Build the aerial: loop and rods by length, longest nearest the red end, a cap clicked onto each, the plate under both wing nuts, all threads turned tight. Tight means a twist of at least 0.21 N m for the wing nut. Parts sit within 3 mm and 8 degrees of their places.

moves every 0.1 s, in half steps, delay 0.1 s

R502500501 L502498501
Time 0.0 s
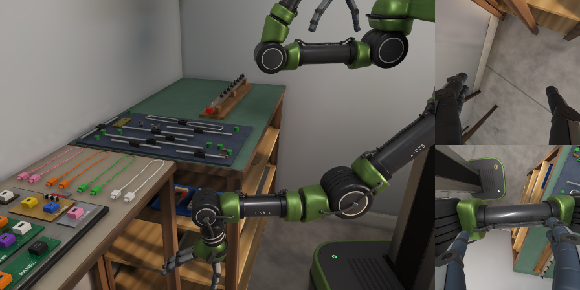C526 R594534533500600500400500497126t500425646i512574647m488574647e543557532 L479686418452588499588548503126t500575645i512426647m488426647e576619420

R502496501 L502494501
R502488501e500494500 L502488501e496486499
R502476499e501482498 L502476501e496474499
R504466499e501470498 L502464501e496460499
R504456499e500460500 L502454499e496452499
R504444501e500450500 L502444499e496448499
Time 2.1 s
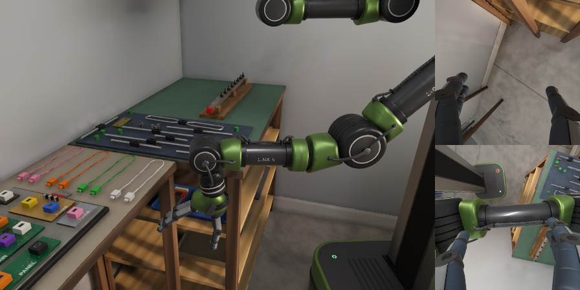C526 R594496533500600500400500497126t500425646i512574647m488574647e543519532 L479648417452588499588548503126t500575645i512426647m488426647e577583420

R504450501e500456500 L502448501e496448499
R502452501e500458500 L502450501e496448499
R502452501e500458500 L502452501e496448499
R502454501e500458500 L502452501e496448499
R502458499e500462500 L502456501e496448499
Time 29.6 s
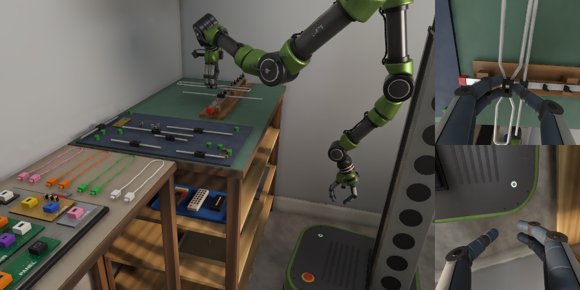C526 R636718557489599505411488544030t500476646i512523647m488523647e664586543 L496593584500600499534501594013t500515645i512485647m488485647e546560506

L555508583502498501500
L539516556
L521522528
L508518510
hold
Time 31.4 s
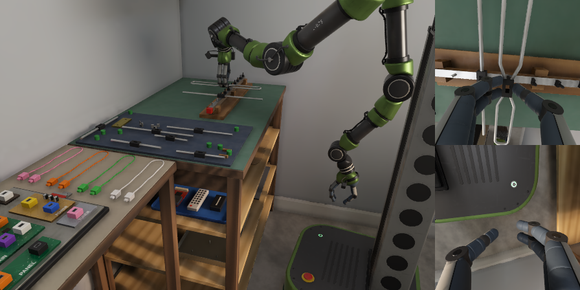C526 R636718557489599505411488544030t500476646i512523647m488523647e664586543 L507598602500600500532500595013t500516645i512485647m488485647e551555515

L501514498
L501518498
L501522498
L501522498
L501520498
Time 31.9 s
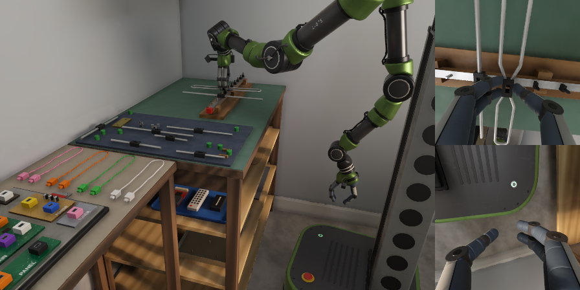C526 R636718557489599505411488544030t500476646i512523647m488523647e664586543 L507602602501600497531502595013t500516645i512485647m488485646e550554516

L501518496
L501512498
L501508498
L501504498
hold
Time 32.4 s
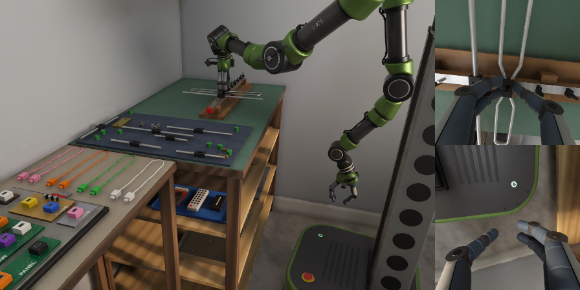C526 R636718557489599505411488544030t500476646i512523647m488523647e664586543 L507606602501600497531502595013t500516645i512485647m488485646e550554516

hold
hold
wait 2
L501502496
hold
hold
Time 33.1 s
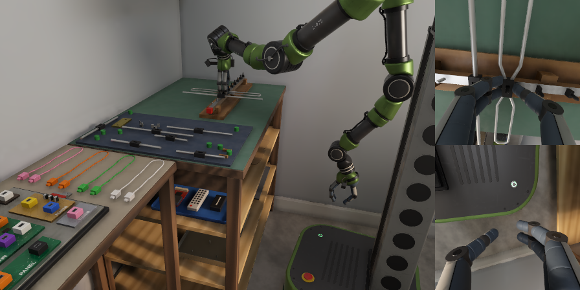C526 R636718557489599505411488544030t500476646i512523647m488523647e664586543 L507606602501600497531502595013t500516645i512486647m488485646e550555516

Lt500493498i500507498m500507498
L501500498t500498499i500502499m500502499
Lt500501500i500499500m500499500
Lt500502500i500498500m500498500
Lt500503500i500497500m500497500
Lt500503500i500497500m500497500
hold
Lt500502500
Lt500502500
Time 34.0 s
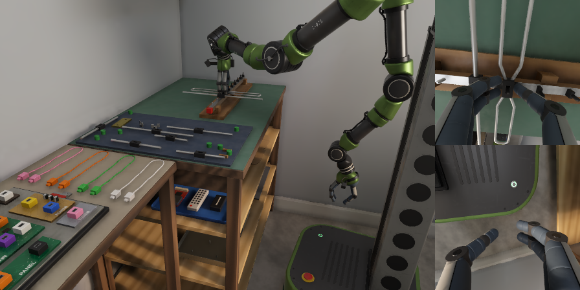C526 R636718557489599505411488544030t500476646i512523647m488523647e664586543 L507606602501600497531502595021t500520645i512481647m488481647e550555516

hold
L503496497
L503486497
L501472496t500499500i500499500m500499500
L493450488
L482436473t500500501
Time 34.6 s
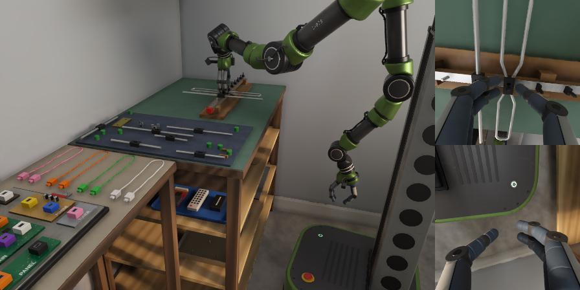C526 R636718557489599505411488544030t500476646i512523647m488523647e664586543 L507603602501600497531502595023t500521645i512481647m488481647e550555516

L459444442
L438464411
L422482388
L416492379500500500500
L415496376
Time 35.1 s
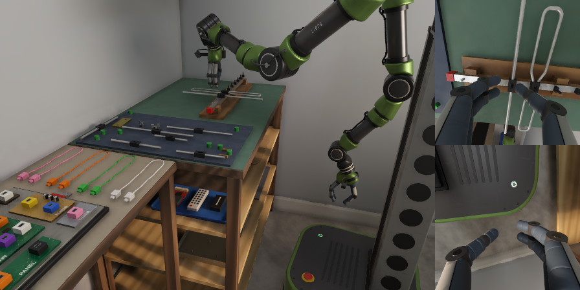C526 R636718557489599505411488544030t500476646i512523647m488523647e664586543 L496594586501600498531502595024t500521646i512480647m488480647e546558509

L415500376
L415498376502500501500
L415500376
L415498376
L415498376499502502500
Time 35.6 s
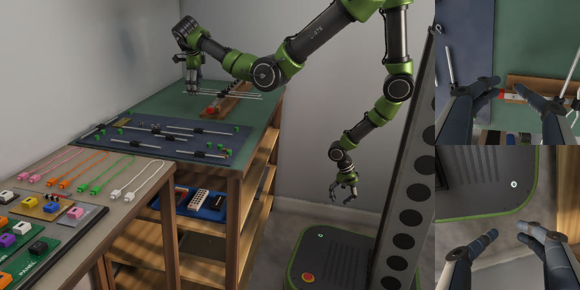C526 R636718557489599505411488544030t500476646i512523647m488523647e664586543 L476594558501600499531501595024t500521646i512480647m488480647e539562495

L415498376
L415498376
L414498378500500500500
L416502381
L427522394
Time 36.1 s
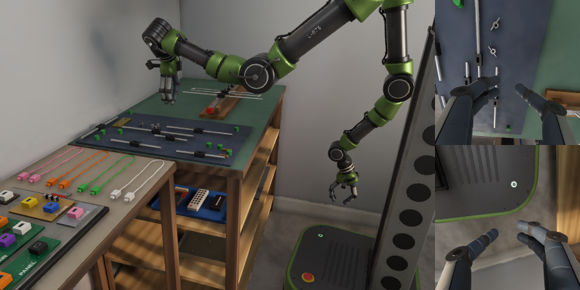C526 R636718557489599505411488544030t500476646i512523647m488523647e664586543 L456594530500600499531500595024t500521646i512480647m488480647e529560483

L440544412
L463558445
L483560471501500502500
L496546491
L502530499
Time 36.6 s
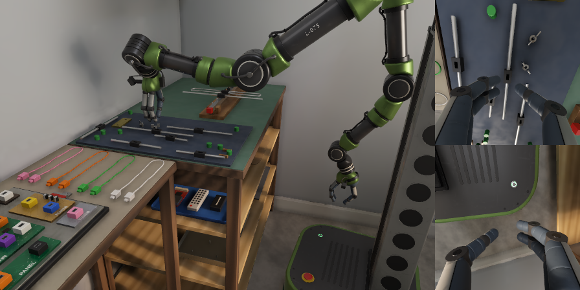C526 R636718557489599506411488544030t500476646i512523647m488523647e664586543 L446605515500600500531500595024t500521646i512480647m488480647e523556475

L502512501
hold
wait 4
L503498503
hold
hold
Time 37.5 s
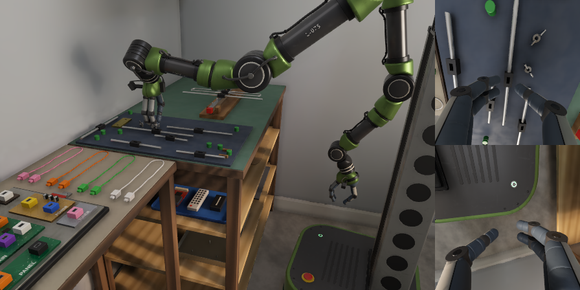C526 R636718557489599506411488544030t500476646i512523647m488523647e664586543 L446607515500600500531500595024t500521646i512480647m488480647e523557475

hold
L502506501
L504514501498502499500
L504524501
L502530501
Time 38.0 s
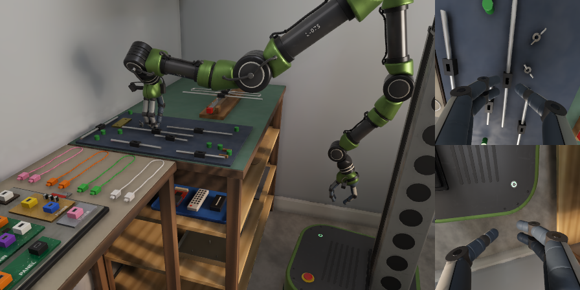C526 R636718557489599506411488544030t500476646i512523647m488523647e664586543 L446609516500600500532500595024t500521646i512480647m488480647e523557475

L502530501
L502524501
L502514499
L502508499
L502504499
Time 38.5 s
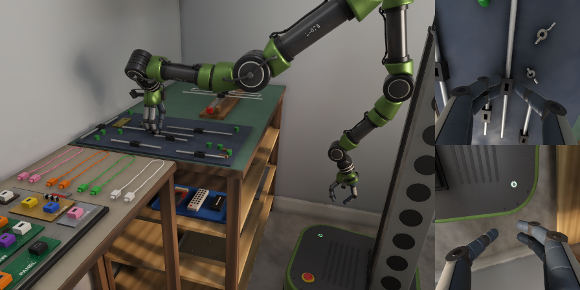C526 R636718557489599506411488544030t500476646i512523647m488523647e664586543 L446615516500600499532501595024t500521646i512480647m488480647e523557476

hold
hold
Lt500495500i500505500m500505500
Lt500494500
Lt500494500i500506500m500505500
Lt500494500i500506500m500506500
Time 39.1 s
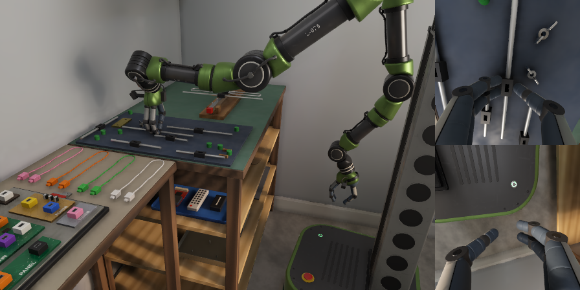C526 R636718557489599506411488544030t500476646i512523647m488523647e664586543 L446615516500600499532501595017t500518646i512483647m488483647e523557475

Lt500496499i500503499m500503499
L502500501t500493496i500505497m500505497
Lt500489494i500508496m500508496
Lt500489495i500509497
Li500509497m500509497
hold
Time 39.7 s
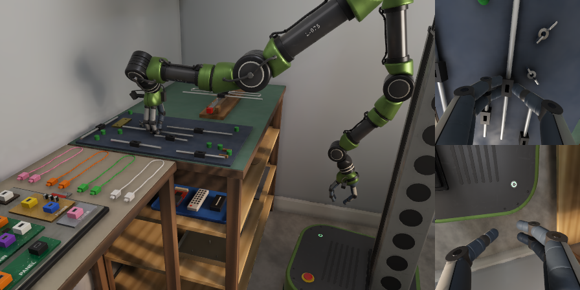C526 R636718557489599506411488544030t500476646i512523647m488523647e664586543 L446616516500600499532501595013t500515645i512485647m488485646e523557476

hold
L502486499
L502472499
L502446501
L505424505
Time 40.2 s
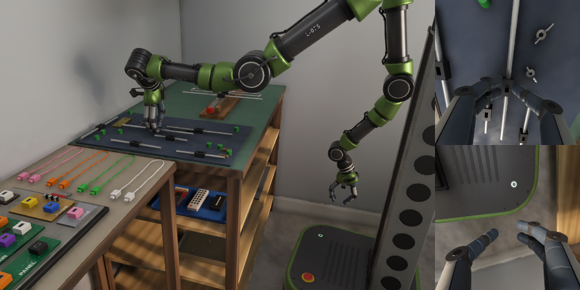C526 R636718557489599506411488544030t500476646i512523647m488523647e664586543 L446613516500600499532501595013t500515645i512485647m488485646e524557475

L518406525
L536402551
L558426586
L575456609
L585482624501500498500
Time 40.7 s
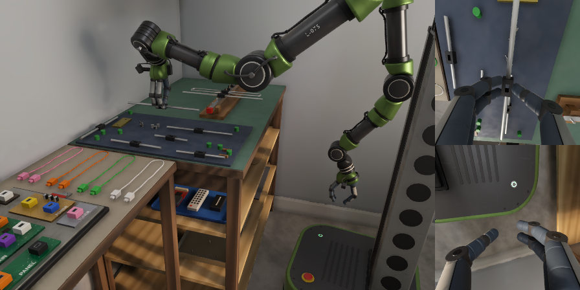C526 R636718557489599506411488544030t500476646i512523647m488523647e664586543 L453595526500600499532501595013t500515645i512485647m488485646e525558479

L587494626
L587498626
L587498626
L587498626
L587498626
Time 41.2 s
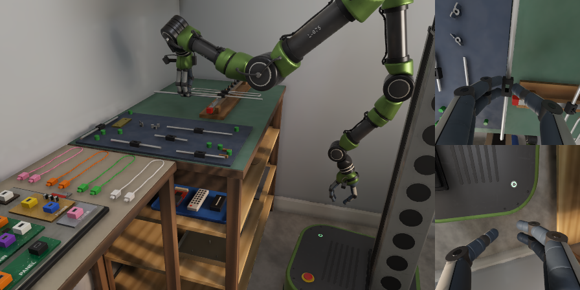C526 R636718557489599505411488544030t500476646i512523647m488523647e664586543 L472593555500600499532501595013t500515645i512485647m488485646e535561492

L587496626
L587496626
L585496624
L585498624
L585498624
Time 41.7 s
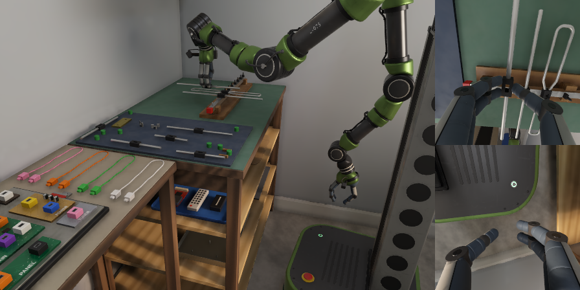C526 R636718557489599505411488544030t500476646i512523647m488523647e664586543 L491593584500600499532501595013t500515645i512485647m488485646e542558506

L585496624
L581496616
L572498604
L554510576
L535520548
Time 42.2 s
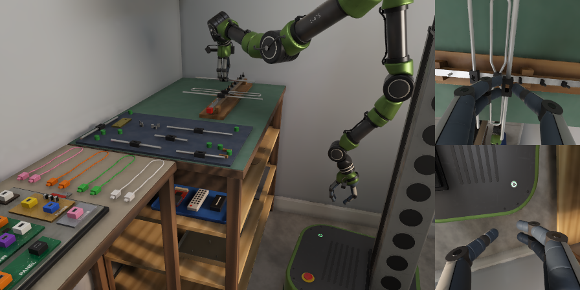C526 R636718558489599505411488544030t500476646i512523647m488523647e664586543 L509593611500600499532501595013t500515645i512485647m488485646e549547521

L517522521
L507518506
hold
L501502498
hold
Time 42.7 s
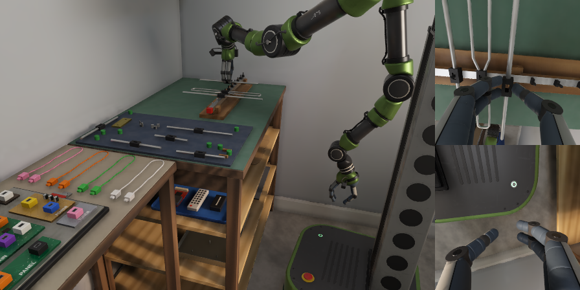C526 R636718557489599505411488544030t500476646i512523647m488523647e664586543 L512597616500600499532500595013t500515645i512485647m488485646e550544525

hold
hold
Lt500491497i500510496
L499498496
L500498494
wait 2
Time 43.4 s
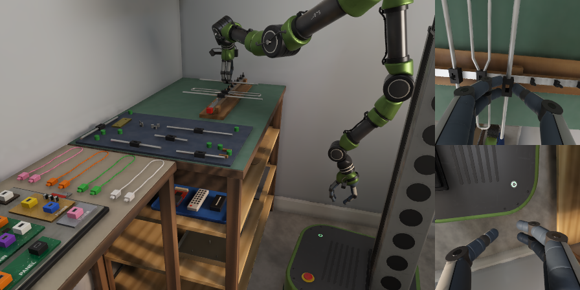C526 R636718557489599505411488544030t500476646i512523647m488523647e664586543 L512598616500600500532500595013t500515645i512485646m488485646e550544525

hold
L502502499498498499500
L504508499496496499500
L504516499
L503520497
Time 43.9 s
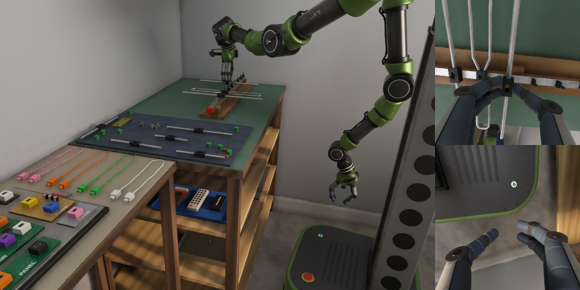C526 R636718557489599505411488544030t500476646i512523647m488523647e664586543 L512599616501600498531502595013t500515645i512485646m488485646e550543525

L501522496
L501522496
L501520498
L501518496
L501514498
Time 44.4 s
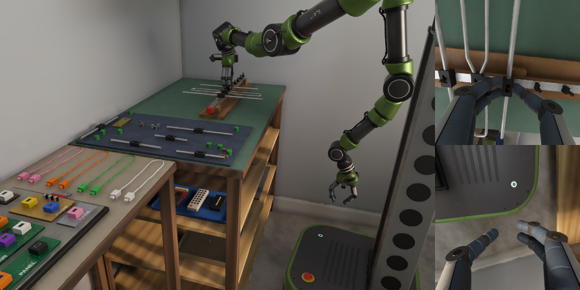C526 R636718557489599505411488544030t500476646i512523647m488523647e664586543 L512604616501600498530502595013t500515645i512485646m488485646e550543526

L501510498
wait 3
Lt500495499i500505499m500504499
L501498496t500499500i500501500m500501500
Lt500501500i500498500m500499500
Lt500503500i500497500m500497500
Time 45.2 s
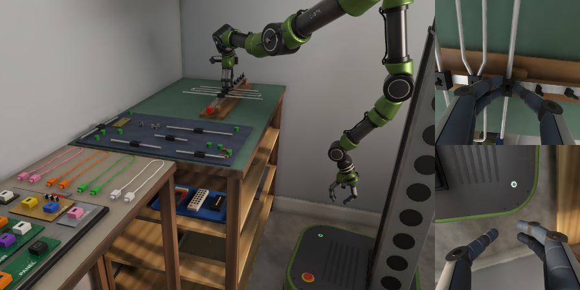C526 R636718557489599505411488544030t500476646i512523647m488523647e664586543 L512606616501600498530502595014t500516646i512485647m488485647e550542526

Lt500503500i500496500m500496500
hold
Lt500502500
hold
hold
L501496498
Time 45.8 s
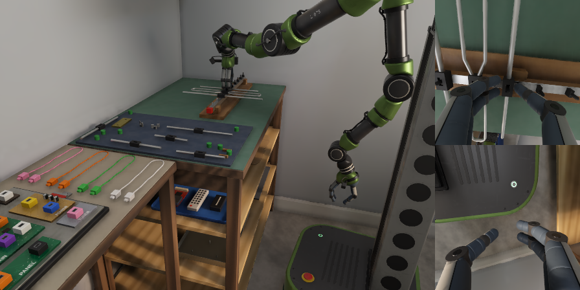C526 R636718557489599505411488544030t500476646i512523647m488523647e664586543 L512606616501600498530502595023t500520646i512480647m488480647e550543526

L501490498
L501480496
L499462489
L495444480
L487440453
L476452417
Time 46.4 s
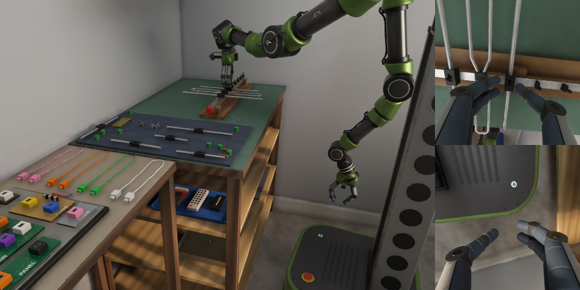C526 R636718558489599505411488544030t500476646i512523647m488523647e664586543 L512600614501600498530502595023t500521646i512480647m488480647e550545525

L466472384500500500500
L459486365
L459496359500500500500
L459500357
L459500357
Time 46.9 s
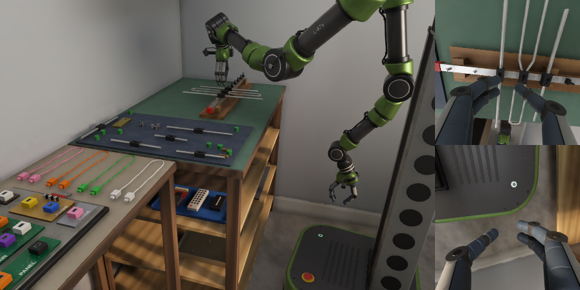C526 R636718557489599505411488544030t500476646i512523647m488523647e664586543 L504593591500600499530501595023t500521646i512480647m488480647e550561509

L457500356500502500500
L457500356
L457500356
L457500358500500500500
L457500358
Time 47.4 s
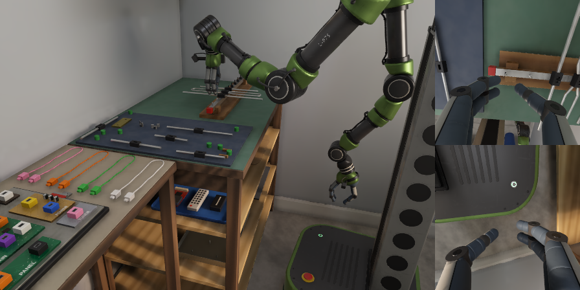C526 R636718557489599505411488544030t500476646i512523647m488523647e664586543 L495593559500600500531500595023t500521646i512480647m488480647e550572491

L459500359
L459500359
L460514370
L467536388500500500500
L478554420
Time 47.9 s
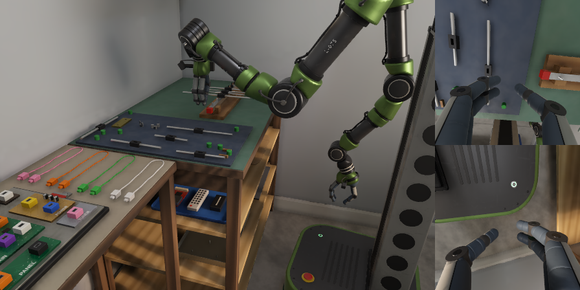C526 R636718557489599505411488544030t500476646i512523647m488523647e664586543 L485594527500600500531500595023t500521646i512480647m488480647e549576476

L489562456
L496554482
L499538496
L501520498
hold
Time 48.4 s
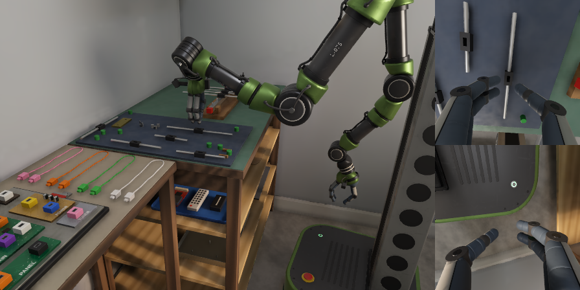C526 R636718557489599505411488544030t500476646i512523647m488523647e664586543 L482606516500600500531500595023t500521646i512480647m488480647e552579471

L502502501
hold
hold
hold
L502498499
L502500499
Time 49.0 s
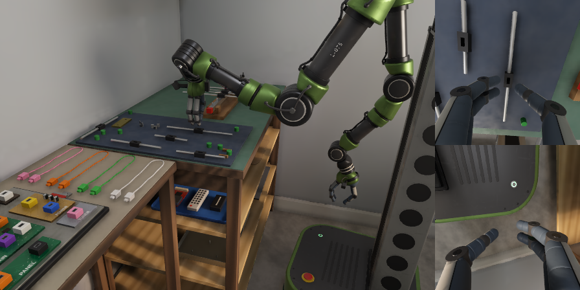C526 R636718557489599505411488544030t500476646i512523647m488523647e664586543 L482607516500600500531500595023t500521646i512480647m488480647e553579471

L504506501
L504516501
L504526501
L502532501
L502530501
L502524501
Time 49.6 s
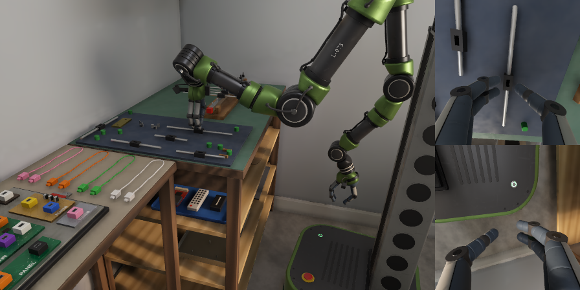C526 R636718557489599505411488544030t500476646i512523647m488523647e664586543 L482612517500600500531500595023t500521646i512480647m488480647e554580470

L502516501
L502508501
L502504499
hold
hold
